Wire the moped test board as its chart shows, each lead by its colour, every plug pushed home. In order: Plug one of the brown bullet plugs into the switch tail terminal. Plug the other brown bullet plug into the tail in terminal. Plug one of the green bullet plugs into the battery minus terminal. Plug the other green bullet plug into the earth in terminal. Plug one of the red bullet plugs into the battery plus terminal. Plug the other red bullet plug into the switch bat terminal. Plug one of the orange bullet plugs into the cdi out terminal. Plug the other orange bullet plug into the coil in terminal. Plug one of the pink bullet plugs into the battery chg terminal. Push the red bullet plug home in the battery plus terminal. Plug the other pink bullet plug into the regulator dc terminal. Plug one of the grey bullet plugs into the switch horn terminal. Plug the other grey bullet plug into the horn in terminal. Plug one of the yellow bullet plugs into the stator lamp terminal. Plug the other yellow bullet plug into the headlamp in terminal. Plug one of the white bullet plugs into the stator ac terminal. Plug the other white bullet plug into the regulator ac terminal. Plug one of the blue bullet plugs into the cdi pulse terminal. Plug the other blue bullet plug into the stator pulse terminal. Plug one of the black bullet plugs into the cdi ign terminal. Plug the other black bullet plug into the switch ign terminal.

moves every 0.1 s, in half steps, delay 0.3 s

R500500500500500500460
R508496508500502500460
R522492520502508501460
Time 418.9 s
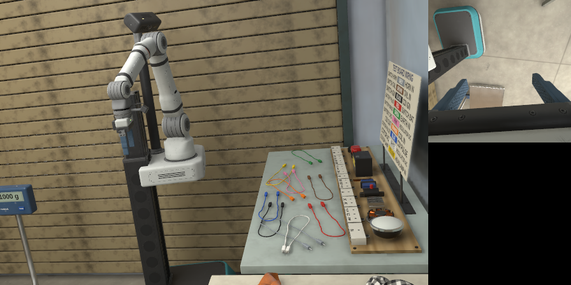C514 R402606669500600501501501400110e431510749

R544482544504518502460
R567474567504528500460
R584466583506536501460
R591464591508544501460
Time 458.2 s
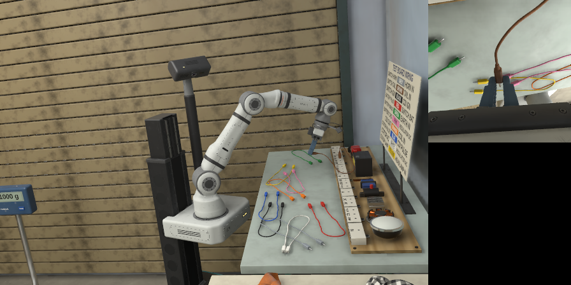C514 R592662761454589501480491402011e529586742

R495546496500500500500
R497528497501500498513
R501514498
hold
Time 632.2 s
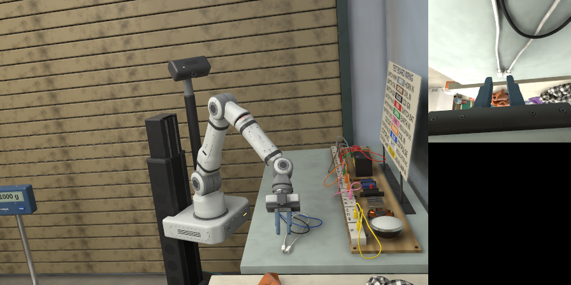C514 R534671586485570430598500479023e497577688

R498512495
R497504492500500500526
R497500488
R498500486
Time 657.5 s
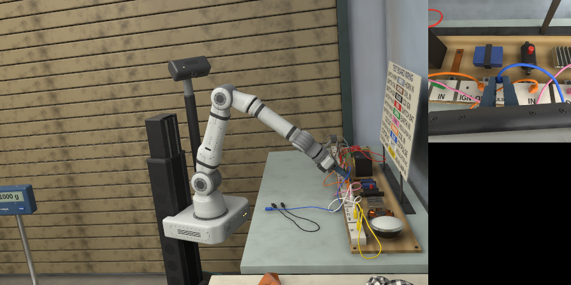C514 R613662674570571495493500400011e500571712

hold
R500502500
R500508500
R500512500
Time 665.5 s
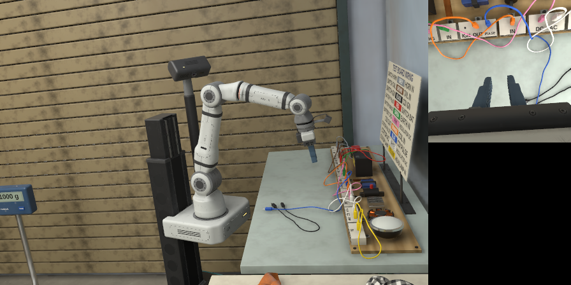C514 R578639672511599504481506402026e490568716

R407560444518514567500
R418574448516514562500
R430586456513512556500
R446588469510508542500
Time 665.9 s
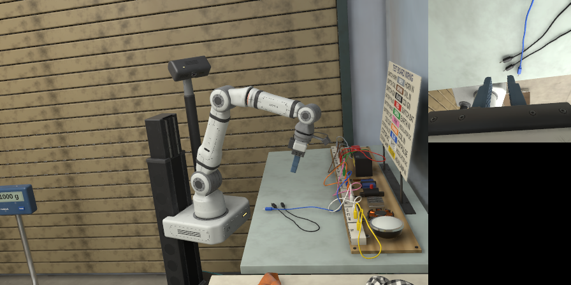C514 R555645661465592517468505405026e500572706

R464580482508504527500
R479558493504502515500
R489538500
R495522502
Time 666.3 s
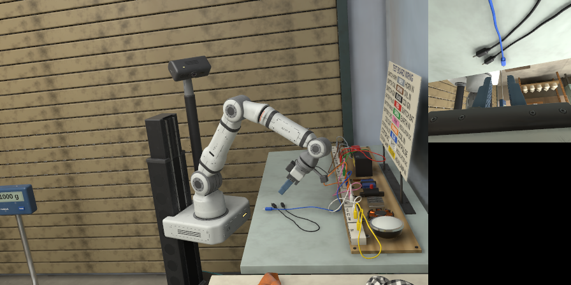C514 R542662653437573528459501409026e512581692

hold
hold
hold
R496500500498500499495
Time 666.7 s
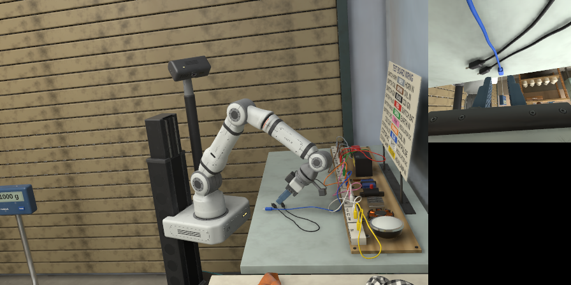C514 R540669653434569530459500409026e515585689

R474512510498498499500
R451522522
R451528522499496497500
R468528514
R484524506
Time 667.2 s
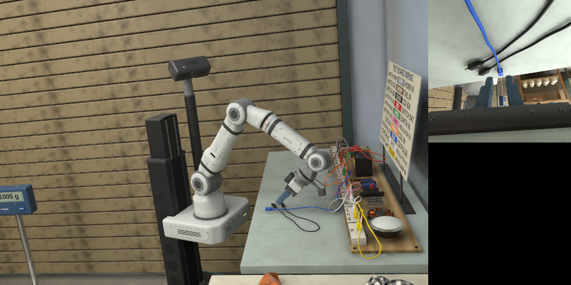C514 R538671654434570529459500409021e514584689

R492520503
R495512502
R497506501500500500479
R500504500
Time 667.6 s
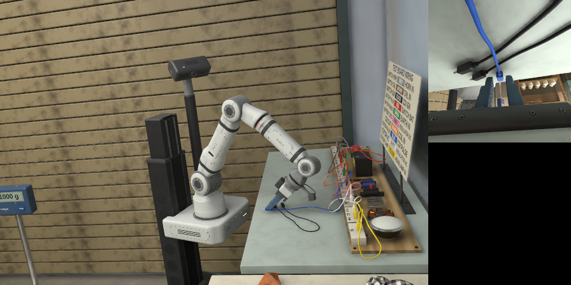C514 R531676657435571527461500408021e511581691

hold
hold
hold
hold
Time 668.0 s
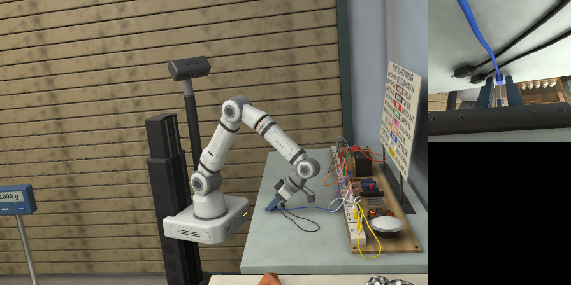C514 R530678657434570527461500408015e511582691

R500496500
R500484500
R503466497
R515440491498500495500
R530418482496500489500
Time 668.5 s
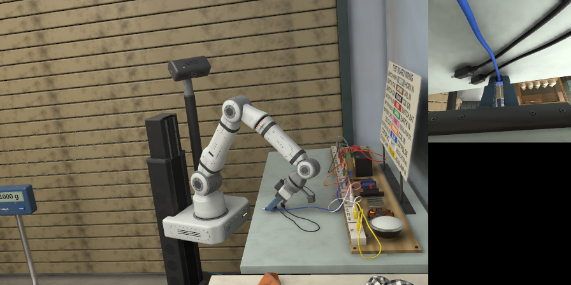C514 R530677657434570527461500408011e511582691

R550410470490498474500
R569418458483498460500
R584430448478500446500
R595442444475500439500
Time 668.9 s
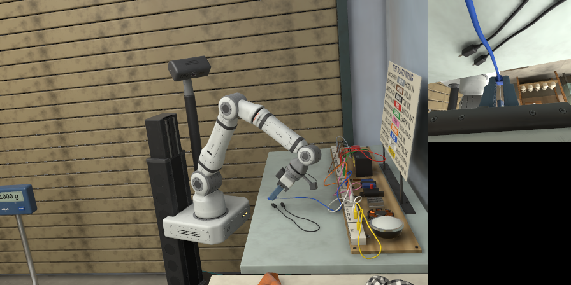C514 R534664655439575526461500408011e508579694

R600454441473498433500
R605464441471498432500
R607474440472500431500
R610482439472500431500
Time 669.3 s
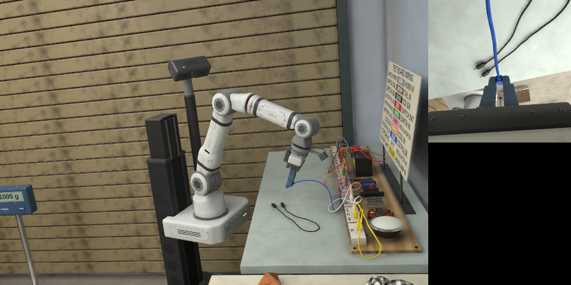C514 R553650644473595512462500408011e502575698

R610488439472498431500
R614496439473498433500
R612512440475500439500
R603526445479500445500
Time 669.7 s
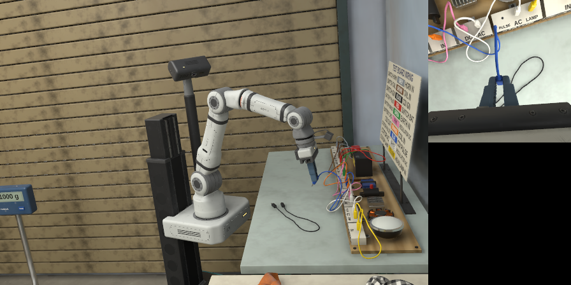C514 R575645632521598492463500407011e497573700

R580540457482500457500
R558552469487500470500
R534560482492502483500
R517560492
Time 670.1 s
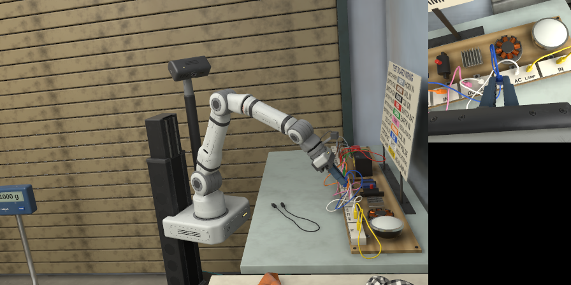C514 R597647620558578478464501407011e499574697

R501548498
R493534501
R483518503
R478508506
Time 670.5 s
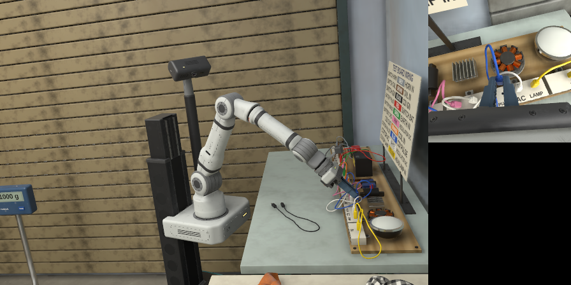C514 R604659617566571474464500407011e504578692

R483500503
R493500501
hold
hold
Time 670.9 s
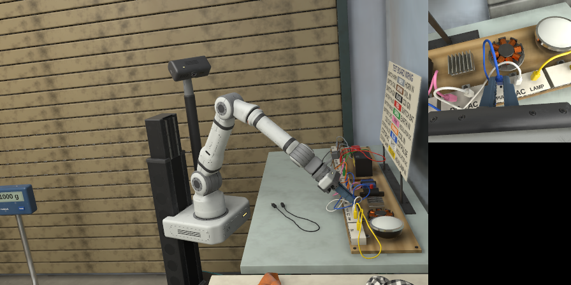C514 R600662618566571474464500407011e504578692

hold
R502502501
R503506499
R503508499
R500510500
R500510500
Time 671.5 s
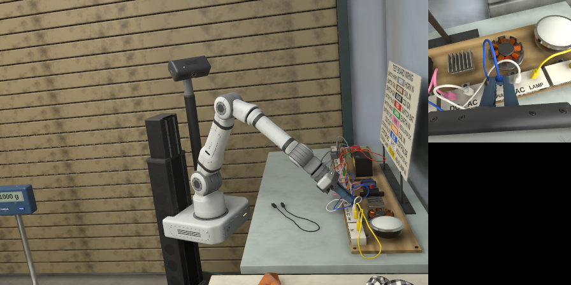C514 R600662618566571474464500407011e504578692

R500512500
R500516500
R500520500
R503524499
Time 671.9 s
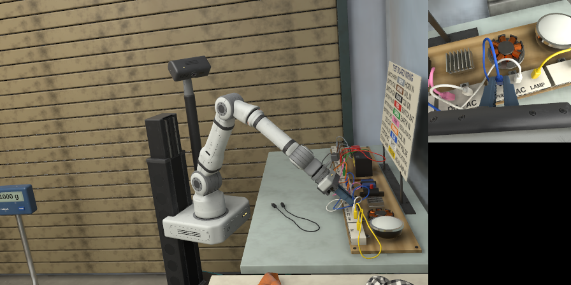C514 R600664618566571474464500407011e504578691

R505524498
R503516497
R505520498
R506522496
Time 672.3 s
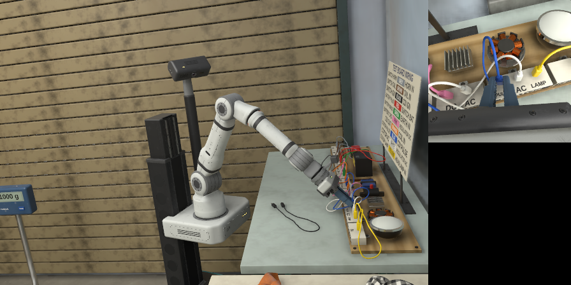C514 R600666618566571474464500407011e505579691

R506522496
R506528496
R508532497
R508538497
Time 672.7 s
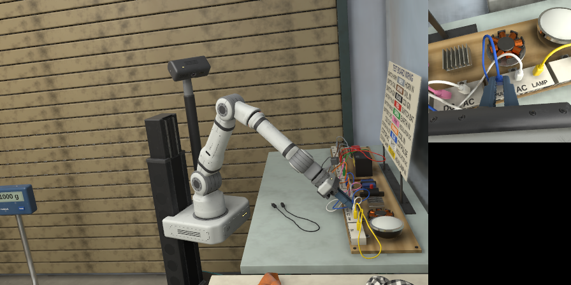C514 R600667618566571474464500407011e505579690

R503504497500500500500
R503504497503500503500
hold
hold
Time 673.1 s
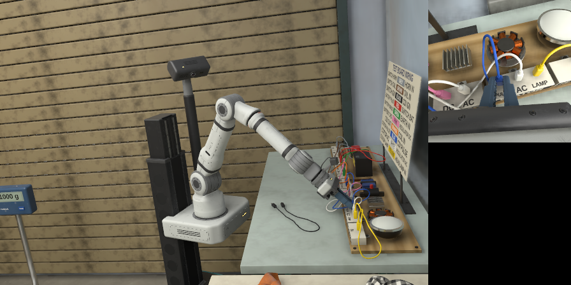C514 R600667618567569473464500407011e505579690

hold
hold
R500500500
hold
hold
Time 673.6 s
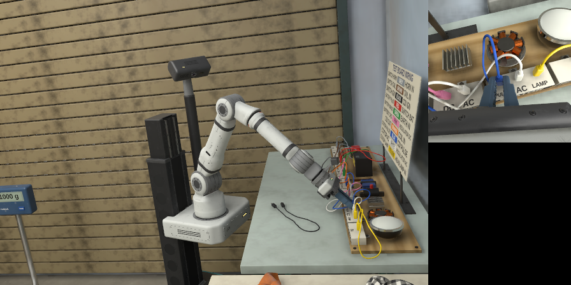C514 R600667618566570474464500407011e505579690

hold
R500500500500500500510
R500500500500500500509
hold
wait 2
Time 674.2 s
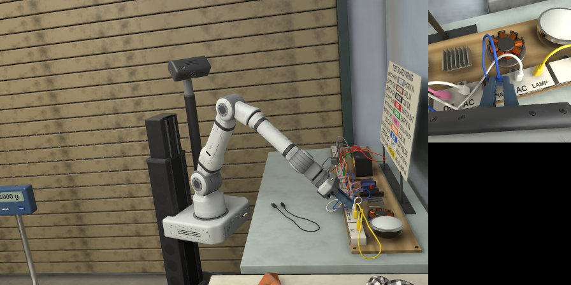C514 R600667618566570474464500407011e505579690

R495492502
R487478505
R469450510505502504500
R448420519511506509506
